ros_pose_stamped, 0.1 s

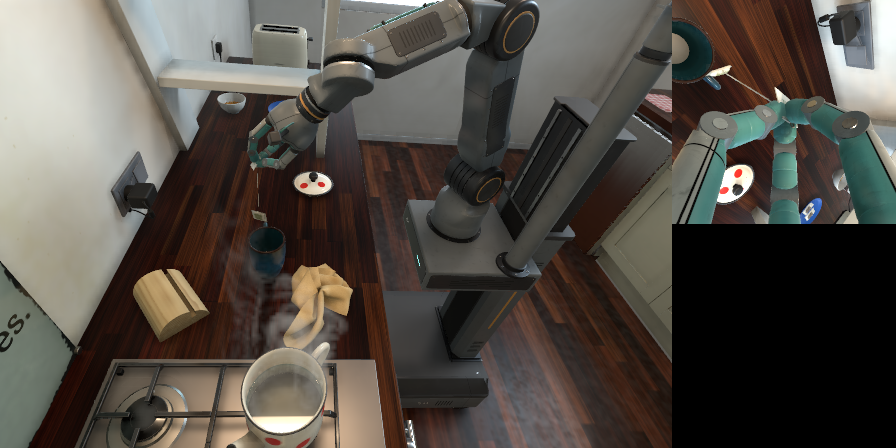R 602 154 1202, 62 -11 -78, 43 -78 45, 0, tips 0 -5 146, 7 4 146, -4 3 147. Camera 508 759 1604, -9 -72 -69, -100 4 9
pose: {position: {x: 0.6024, y: 0.1545, z: 1.2017}, orientation: {x: 0.897, y: 0.292, z: 0.293, w: 0.155}}
gripper: {position: 0.0000}
thumb: {thumb_x: 0.0000, thumb_y: -0.0052, thumb_z: 0.1458}
index: {index_x: 0.0070, index_y: 0.0043, index_z: 0.1461}
middle: {middle_x: -0.0040, middle_y: 0.0032, middle_z: 0.1472}

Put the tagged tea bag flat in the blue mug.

pose: {position: {x: 0.5923, y: 0.1884, z: 1.2011}, orientation: {x: 0.893, y: 0.291, z: 0.314, w: 0.139}}
gripper: {position: 0.0432}
thumb: {thumb_x: 0.0000, thumb_y: 0.0231, thumb_z: 0.1248}
index: {index_x: -0.0271, index_y: -0.0158, index_z: 0.1129}
middle: {middle_x: 0.0304, middle_y: -0.0170, middle_z: 0.1104}
